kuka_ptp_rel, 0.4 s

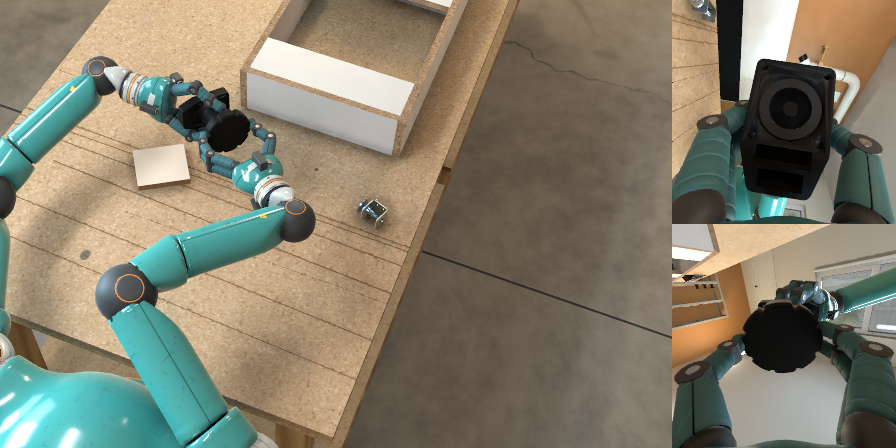R joints 163 -24 138 108 152 94 -3, 595 32 290, 61 79 -9, -79 62 5, 76, tips 0 -49 146, 12 43 147, -12 44 147. L joints 102 56 -53 58 -16 70 -61, 622 70 283, -3 -100 -4, 18 -4 98, 38, tips 0 33 145, 12 -22 146, -12 -23 147. Torso joints 427. Camera -392 -455 1569, 56 15 -81, 35 -93 7

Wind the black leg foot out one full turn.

R: PTP_REL {A1 0.12, A2 -0.05, A3 0.34, A4 0.36, A5 0.47, A6 -0.10, A7 -46.45}
R: GRIP(61.2)
L: PTP_REL {A1 2.59, A2 -0.09, A3 -2.20, A4 -1.88, A5 -0.95, A6 2.29, A7 4.70}
L: GRIP(23.7)
